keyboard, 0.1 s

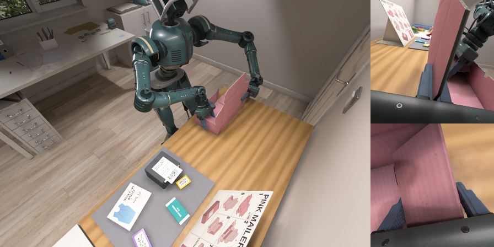R 132 776 661, 34 88 -33, -64 -4 -77, 75. L 318 680 774, -63 -1 -77, -77 8 63, 2. Base. Camera 1621, -1 76 65, 100 1 0

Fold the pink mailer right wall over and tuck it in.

R> d1 f1 w1 x1 L> x2
